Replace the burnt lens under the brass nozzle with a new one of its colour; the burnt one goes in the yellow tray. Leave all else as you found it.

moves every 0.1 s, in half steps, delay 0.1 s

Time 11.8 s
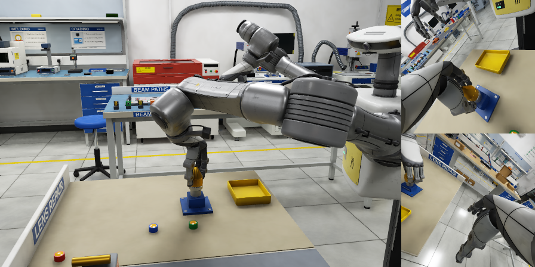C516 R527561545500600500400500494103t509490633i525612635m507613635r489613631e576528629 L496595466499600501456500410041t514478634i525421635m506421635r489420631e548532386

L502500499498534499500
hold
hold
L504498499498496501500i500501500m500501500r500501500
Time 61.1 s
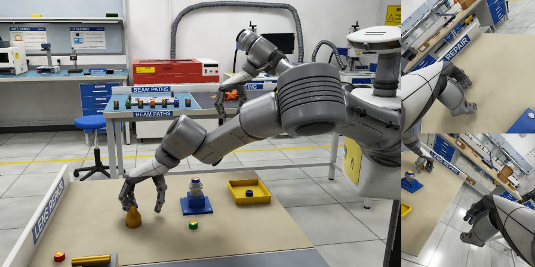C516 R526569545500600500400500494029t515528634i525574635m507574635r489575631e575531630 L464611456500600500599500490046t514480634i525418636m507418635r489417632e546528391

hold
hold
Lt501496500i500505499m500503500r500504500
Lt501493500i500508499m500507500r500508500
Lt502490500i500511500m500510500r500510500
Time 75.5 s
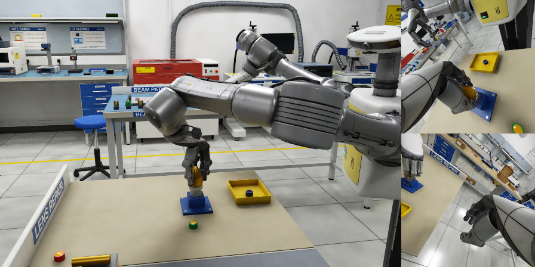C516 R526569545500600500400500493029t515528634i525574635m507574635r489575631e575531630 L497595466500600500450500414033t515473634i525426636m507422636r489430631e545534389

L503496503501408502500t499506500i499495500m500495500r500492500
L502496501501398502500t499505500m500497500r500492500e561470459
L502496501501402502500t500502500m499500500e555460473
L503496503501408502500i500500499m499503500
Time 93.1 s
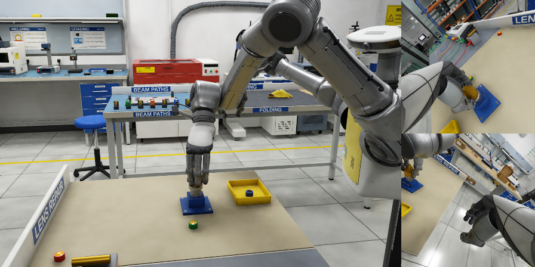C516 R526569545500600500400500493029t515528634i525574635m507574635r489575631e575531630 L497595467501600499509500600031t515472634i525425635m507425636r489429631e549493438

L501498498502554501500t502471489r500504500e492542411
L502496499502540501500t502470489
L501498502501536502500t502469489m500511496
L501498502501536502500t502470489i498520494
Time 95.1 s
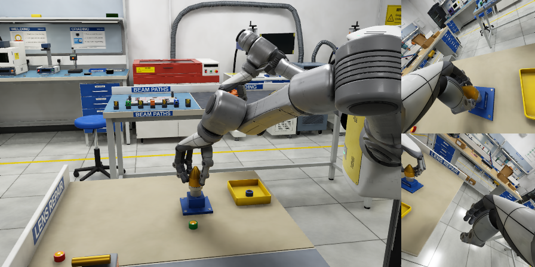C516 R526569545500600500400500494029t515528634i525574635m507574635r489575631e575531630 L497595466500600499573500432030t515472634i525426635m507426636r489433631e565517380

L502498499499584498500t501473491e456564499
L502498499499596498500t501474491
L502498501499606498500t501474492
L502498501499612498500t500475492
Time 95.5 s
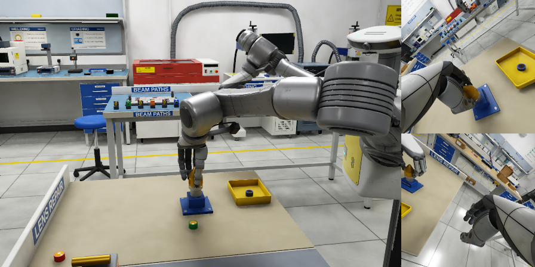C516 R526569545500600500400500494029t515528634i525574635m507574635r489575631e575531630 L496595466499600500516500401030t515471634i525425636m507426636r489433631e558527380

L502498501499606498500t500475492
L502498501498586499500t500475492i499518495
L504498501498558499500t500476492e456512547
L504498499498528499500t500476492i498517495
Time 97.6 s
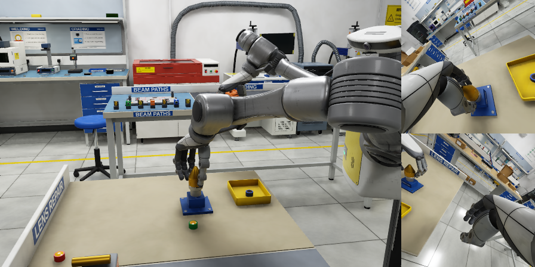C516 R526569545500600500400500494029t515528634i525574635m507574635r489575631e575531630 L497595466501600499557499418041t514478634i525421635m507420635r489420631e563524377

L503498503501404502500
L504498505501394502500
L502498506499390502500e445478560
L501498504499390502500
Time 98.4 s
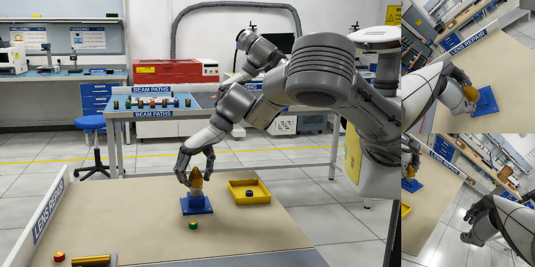C516 R526569545500600500400500494029t515528634i525574635m507574635r489575631e575531630 L497595467500600502593499537041t514478634i525421635m507420635r489420631e549516397

L502496501496390499500
L502496501498392499500e462486597
L502498501497404497500e478476592
L502498501497416497500e490468586
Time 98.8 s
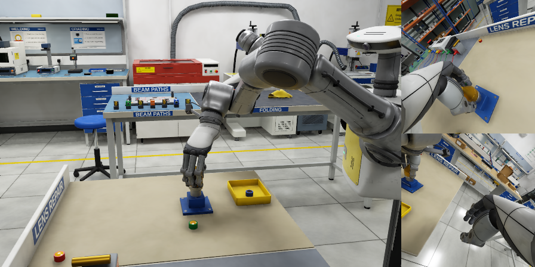C516 R526569545500600500400500494029t515528634i525574635m507574635r489575631e575531630 L496595467499600501532499595041t514478634i525421635m507420635r489420631e540511416

L505500503497424497500e510442612
L504498501498432499500e527426634
L501492502498444501500e531440624
L500492500501468502500e515474573
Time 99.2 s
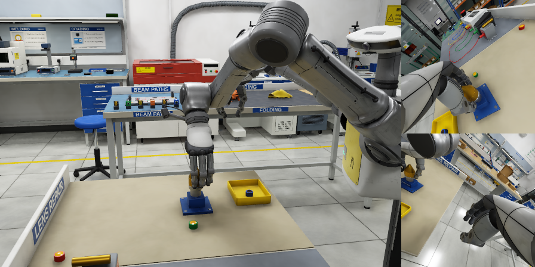C516 R526569545500600500400500494029t515528634i525574635m507574635r489575631e575531630 L497596467501600500477500597041t514478634i525421635m507420635r489420631e542500438

hold
hold
hold
hold
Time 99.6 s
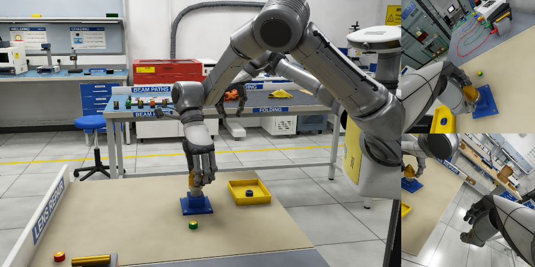C516 R526569545500600500400500493029t515528634i525574635m507574635r489575631e575531630 L496595467500600500463500593041t514478634i525421635m507420635r489420631e545496446

L502498501500504500500
L502498499500510500500t501496500i500503500m500504500r500504500
L502498499500522500500t501493500i500507500m500508500r500507500
L504498499500536500500t502490500i500510500m500510500r500510500
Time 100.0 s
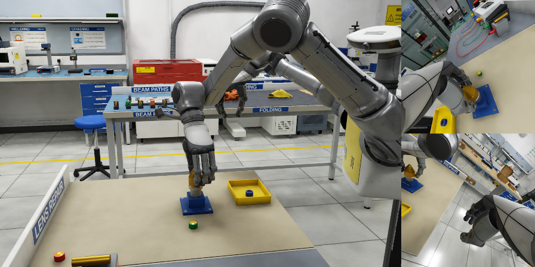C516 R526569545500600500400500494029t515528634i525574635m507574635r489575631e575531630 L496595467500600500466500594040t514477634i525422635m507421635r489421631e545496446

L502498499500554500500t501497500i500499500m499500500r500505500
L502498499500570500500t500495499i500503499m500502499r500503500
L502500499500588500500t501483495i499509497m500505497e513494440
L504500499500598500500t503472490i498517495m500510496e500526387
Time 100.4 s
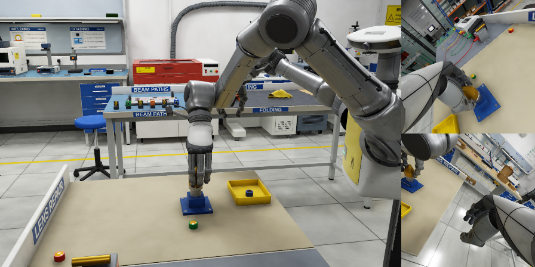C516 R526569545500600500400500493029t515528634i525574635m507574635r489575631e575531630 L497595467501600500501500600033t515473634i525424635m506424636r489429631e548493442

L503500497502602501500t503470489i498518495m500511496e492552356
L501498498502604501500t502471490i498520495m500512496r500501500e503556357
L501498498502604501500t502471490i498519495e513562362
L501498498502604501500t502470490
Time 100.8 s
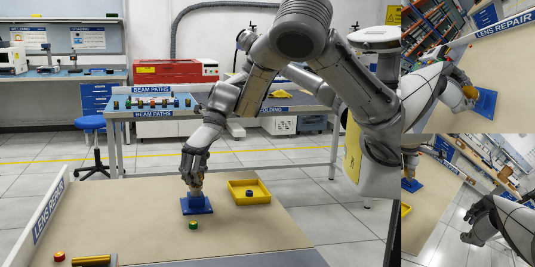C516 R526569545500600500400500493029t515528634i525574635m507574635r489575631e575531630 L497595467501600499566500575030t515471634i525425635m506425635r489430631e549500417

L501498498502604501500t502470489
L502498499502604499500t502470489
L502498499502604499500t502470490e550544410
L500498500502604499500t502471490i498518495e545548422
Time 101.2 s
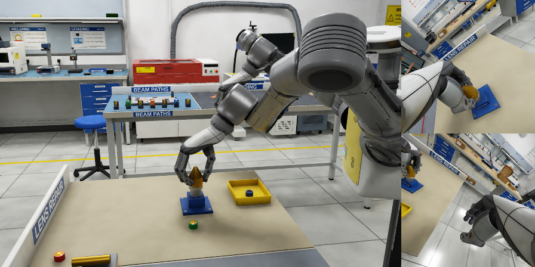C516 R526569545500600500400500493029t515528634i525574635m507574635r489575631e575531630 L497595467500600499599500511029t515471634i525426635m506425635r489431631e556511393

L500498500502594501500t502471490m500511497
L500498500502582501500t502471490i498517495
L500498500502568501500t502471490m500510497
L501498502500558500500t502472490
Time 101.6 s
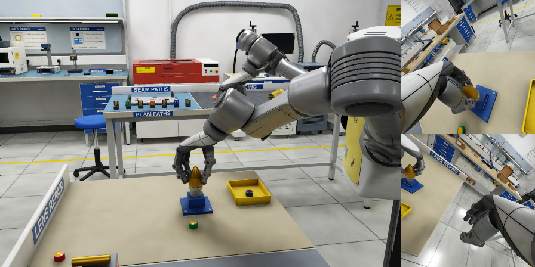C516 R526569545500600500400500494029t515528634i525574635m507574635r489575631e575531630 L497595466500600500585500447029t515471634i525426635m506426635r489431631e564518380

L501498502500550500500t502472490i498516495
L501498502500548500500t502473491
L501498502500536500500t502473491m500509497
L502498501500492500500t502473491
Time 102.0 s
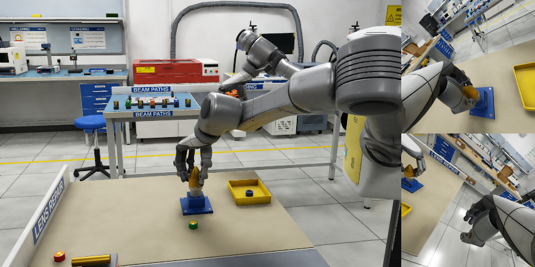C516 R526569545500600500400500494029t515528634i525574635m507574635r489575631e575531630 L497595466500600500560501420030t515472634i525426635m506426635r489431631e565517380

Lt502472491
Lt501473491
Lt501473491
Lt501473491
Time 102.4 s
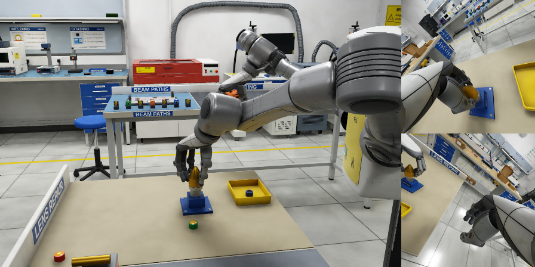C516 R526569545500600500400500494029t515528634i525574635m507574635r489575631e575531630 L497595466499600501562501422030t515472634i525426635m506426636r489431631e565517380

L502498501500502500500t501472491
L502498501498516501500t501472491
L501498502498528499500t501473491
L501498502498534499500t501473491
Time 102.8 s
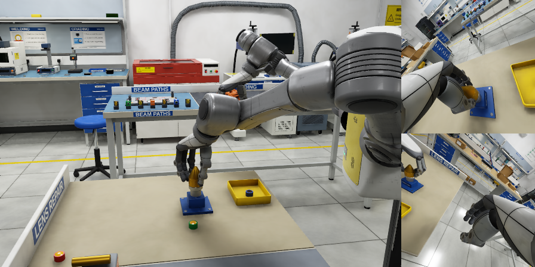C516 R526569545500600500400500494029t515528634i525574635m507574635r489575631e575531630 L497595466499600500556500417030t515472634i525426635m506426636r489431631e565517381

L501498502500536500500t501472491
L502498501500534500500t501472490
L505498503500528500500t501472490i499518495
L506498505500518500500t501472490
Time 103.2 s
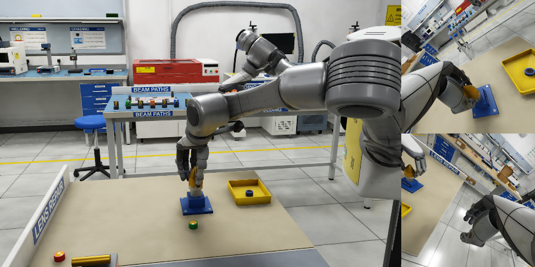C516 R526569545500600500400500493029t515528634i525574635m507574635r489575631e575531630 L496595466500600500537500407029t515471634i524425635m506427635r489431631e562519381

Lt501471489i499519494
Lt501471489
Lt501471489i498520494
Rt500498500i500502500m500502500r500502500 Lt500477493i499515496m501506498
Rt499495500i500505500m500505500r500505500 L506496505t500492498i500505499m500502499
Rt499491500i500508500m500508500r500508500 L505492503t500501500i501500500m500499500
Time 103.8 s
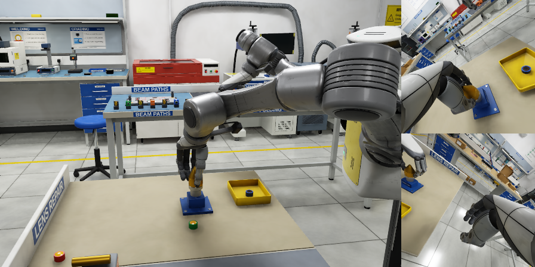C516 R526569545500600500400500493030t515528634i525574635m507574635r489575631e575531630 L496595466500600500533500405029t515471633i524424635m505428635r489431631e561520381

Rt498489500i500510500m500510500r500510500 L507482502i500499500r500499500
Rt498489500i499511500m500511500r500511500 L505466503500500500500i500499500m500499500r500498500
Rt498489499i499511500m500511500r500511500 L502442501500492500500t500499500i500499500
Rt498489499i500511500m500511500r500511500 L504422499500478500500t500502500i500497500m500498500r500496500e523472501
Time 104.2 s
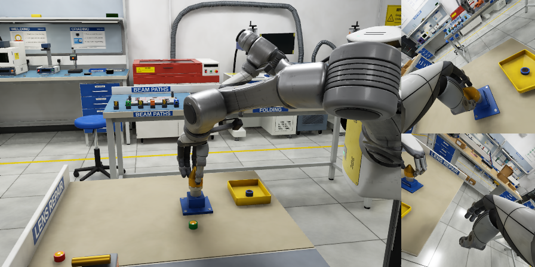C516 R526569545500600500400500494053t513516634i525585635m507586635r489586631e575531630 L497592466500600500532500405033t515474634i524423635m505425636r489430631e562519381

Rt498489500i500511500m500511500r500511500 L507408488500454500500t499507500i500493500m501493500r500490500e544464493
Rt498489500i500511500m500511500r500511500 L510408472499434498500t498510500i500491500m501490500r500488500
Rt498489500i500510500m500511500r500511500 L516428447500422500500t498511500i500489500m501489500r500487500
Rt498490499i500509500m500511500r500510500 L520454427498418501500t498511500i500489500m500489500r500487500
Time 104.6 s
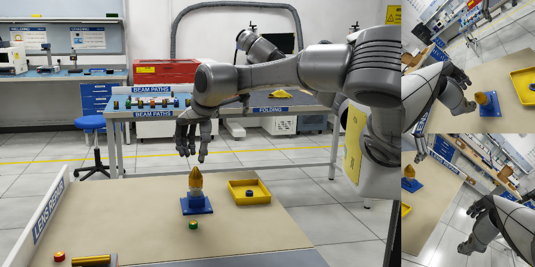C516 R526569545500600500400500493081t511502634i525600635m507600635r489601632e575531630 L497575464500600500558500418045t514479634i525417635m506419635r489420631e571514379

Rt499491499i500508500m500509500r500509500 L525476415498418501500t498511500i500489500m500489500r500488500
L524484412500420500500t498511500i500489500m500489500r500488500
Ri500503500 L525486409500424500500t498511500i500489500m500489500r500489500
L524486413498430499500t498511500i500489500m500489500r500489500
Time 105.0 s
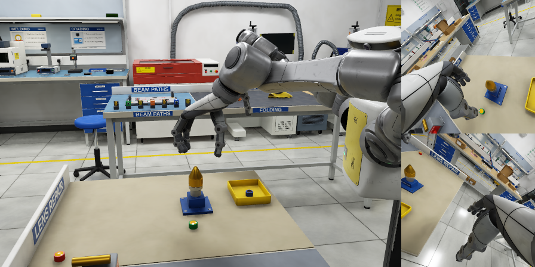C516 R526569545500600500400500493103t509490633i525612635m507612635r489613632e575531630 L501569448500600501593500462073t511493634i525402636m506405635r489405631e583519369

L521490429498446499500t498511500i500490500m500489500r500490500
L515494452498464499500t498510499m500489500r500491500
L507496475i500497500r500493500
L504498493498494499500i500499500
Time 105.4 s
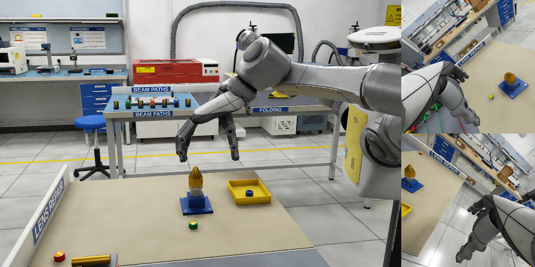C516 R526569545500600500400500494103t509490633i525611635m507612635r489613632e575531630 L505566433500600501600500501101t509507634i525389635m506391636r489391631e589525364

hold
hold
hold
hold
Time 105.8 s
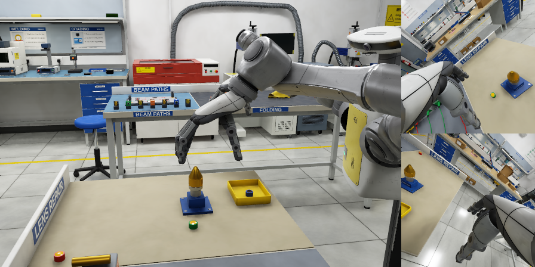C516 R526569545500600500400500494103t509490633i525611635m507612635r489613632e575531630 L505566432500600500600500504104t509510633i525388635m506387636r489387632e590525364

hold
hold
hold
hold
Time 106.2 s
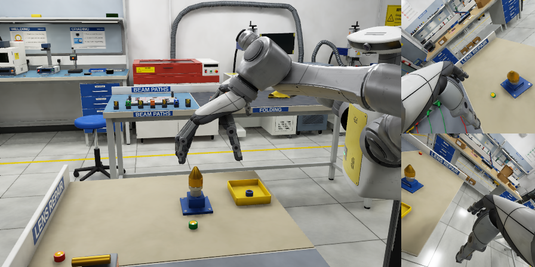C516 R526569545500600500400500493103t509490633i525611635m507612635r489613632e575531630 L505566432500600500600500504104t509510633i525388635m506387636r489387632e589525364

hold
hold
hold
hold
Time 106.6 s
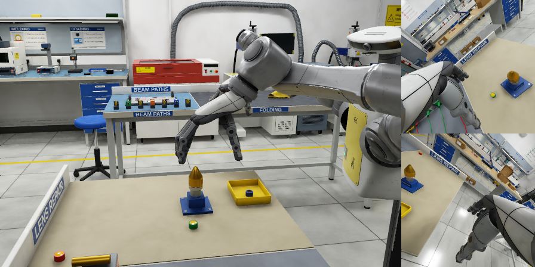C516 R526569545500600500400500493103t509490633i525611635m507612635r489613632e575531630 L505566432500600500600500504104t509510633i525388635m506387636r489387632e589525364

done
